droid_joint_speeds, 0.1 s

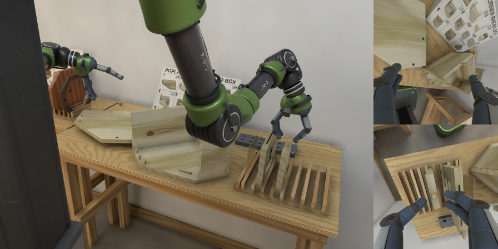R joints 29 22 87 -36 -98 -106, 521 -525 209, 7 4 -100, 35 93 6, 34, tips 0 -26 145, 12 25 146, -12 25 146. L joints 14 33 62 78 -91 84, 709 173 260, 26 -57 -78, 5 -80 60, 126, tips 0 75 145, 12 -74 147, -12 -74 147. Torso joints 828. Base. Camera -421 -355 654, 90 15 -42, 18 -98 2

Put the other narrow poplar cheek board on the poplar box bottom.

[0.00, 0.05, -0.10, -0.01, 0.03, -0.10, 0.73, 0.000, 0.000, 0.000, 0.000, 0.000, 0.000, 0.000, 0.000, 0.000, 0.00, 0.00, 0.00, 0.00, 0.00, 0.00, 0.00, 0.000, 0.000, 0.000, 0.000, 0.000, 0.000, 0.000, 0.000, 0.000, 0.000, 0.000, 0.000, 0.00]
